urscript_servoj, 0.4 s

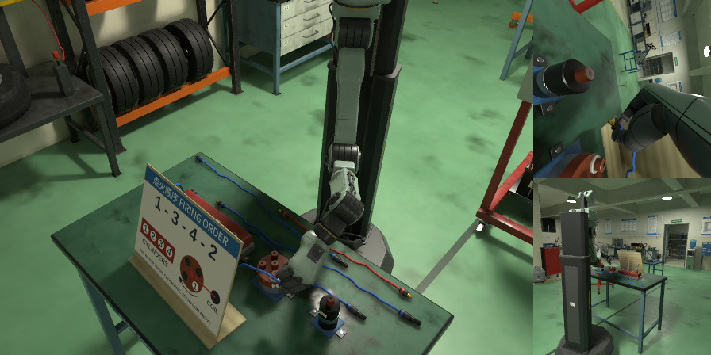R joints -19 33 80 -37 -74 -5, 785 89 928, 15 -59 -79, 98 16 6, 3, tips 22 40 149, 21 70 150, 8 54 76, -13 51 67. Torso joints 623. Base. Camera 1470 389 1920, -68 -35 -64, -45 90 -1
servoj([-0.3296, 0.5775, 1.3883, -0.6541, -1.2863, -0.0834])
rq_move(248)
set_thumb([0.022, 0.040, 0.149])
set_index([0.021, 0.070, 0.150])
set_middle([0.008, 0.054, 0.076])
set_ring([-0.013, 0.051, 0.067])
set_torso([0.623])
set_base([0.000, 0.000, 0.0000])

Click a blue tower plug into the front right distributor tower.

servoj([-0.4082, 0.5639, 1.3581, -0.9541, -1.2735, -0.0962])
rq_move(255)
set_thumb([0.027, 0.070, 0.137])
set_index([0.027, 0.041, 0.137])
set_base([0.000, 0.000, 0.0002])
